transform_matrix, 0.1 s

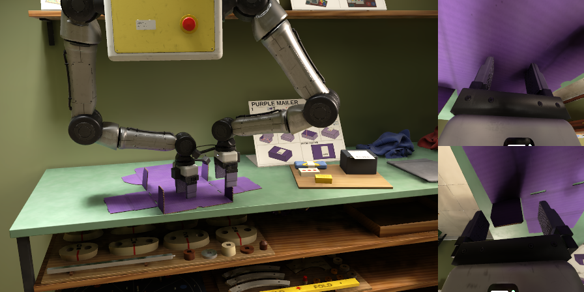R 152 -165 71, -1 0 -100, 95 30 -1, 94. L 185 -25 15, 0 0 -100, -84 -54 0, 60. Base. Camera -1208 -107 534, 97 -3 -25, -3 -100 -1
right matrix: -0.299 0.954 -0.011 0.152 0.954 0.299 -0.004 -0.165 -0.001 -0.012 -1.000 0.071; gripper: 0.094
left matrix: 0.536 -0.844 0.001 0.185 -0.844 -0.536 0.002 -0.025 -0.001 -0.002 -1.000 0.015; gripper: 0.060
base: 0.000 0.000 0.000

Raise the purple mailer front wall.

right matrix: -0.303 0.953 -0.011 0.150 0.953 0.303 -0.004 -0.167 -0.001 -0.012 -1.000 0.070
left matrix: 0.540 -0.842 0.001 0.186 -0.842 -0.540 0.002 -0.025 -0.001 -0.002 -1.000 0.016; gripper: 0.084
